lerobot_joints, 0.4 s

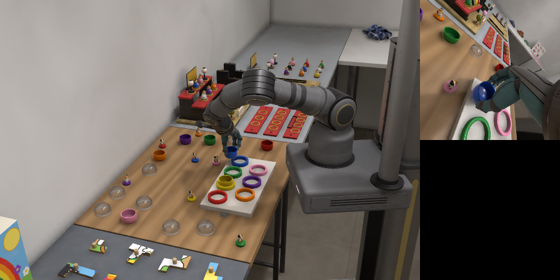R joints -24 62 -58 110 21 42 91, 342 -253 74, 0 0 -100, -63 -77 0, 41, tips 13 11 104, 18 66 105, 3 65 105. Torso joints 552. Base. Camera 455 1305 936, -2 -89 -46, -100 4 -3
{"j1.pos": -23.7, "j2.pos": 62.4, "j3.pos": -58.1, "j4.pos": 110.5, "j5.pos": 21.3, "j6.pos": 42.3, "j7.pos": 91.3, "grip.pos": 51, "thumb_x.pos": 13.0, "thumb_y.pos": 11.3, "thumb_z.pos": 104.5, "index_x.pos": 17.9, "index_y.pos": 65.6, "index_z.pos": 105.0, "middle_x.pos": 3.1, "middle_y.pos": 65.0, "middle_z.pos": 104.9, "t1.pos": 552.2, "forward.pos": 0.0, "left.pos": 0.0, "turn_left.pos": 0.0}

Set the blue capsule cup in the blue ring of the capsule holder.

{"j1.pos": -22.8, "j2.pos": 62.5, "j3.pos": -57.8, "j4.pos": 114.4, "j5.pos": 23.0, "j6.pos": 41.2, "j7.pos": 92.9, "grip.pos": 33, "thumb_x.pos": 13.8, "thumb_y.pos": 25.2, "thumb_z.pos": 102.6, "index_x.pos": 17.2, "index_y.pos": 56.2, "index_z.pos": 103.4, "middle_x.pos": 3.5, "middle_y.pos": 59.8, "middle_z.pos": 104.0, "t1.pos": 552.3, "forward.pos": 0.0, "left.pos": 0.1, "turn_left.pos": 0.0}
